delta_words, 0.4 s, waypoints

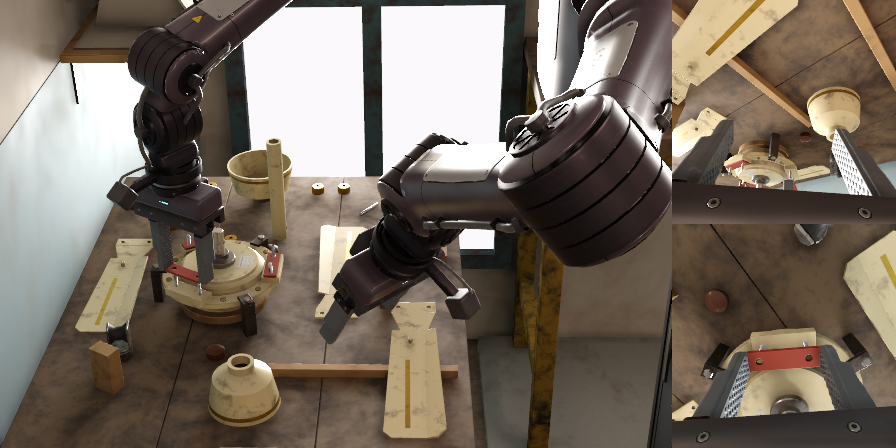R -219 767 1216, 0 100 0, -84 0 54, 57. L 5 714 1021, -33 87 37, -74 0 -67, 80. Base. Camera 861, -2 50 86, 100 3 0

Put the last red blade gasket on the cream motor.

R down 8 close 11 L right 0 tipaway 0 B500500500
